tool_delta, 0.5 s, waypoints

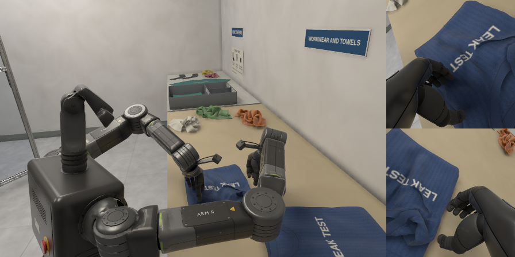R 196 563 846, -10 99 -9, -8 9 99, 47, tips 15 16 124, 21 78 126, 4 78 125, -12 79 122, -28 80 109. L -11 603 828, 8 99 -12, -8 -11 -99, 62, tips 15 -8 125, 21 -85 125, 4 -85 125, -13 -86 122, -28 -88 109. Base. Camera 1458, -2 37 93, 100 6 0

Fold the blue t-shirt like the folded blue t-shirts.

R508501504499500501501t500501500i500499500m500500500r500500500l500500500 L519455477502494530501t500500500i500500500m500500500r500500500l500500500 B500500500
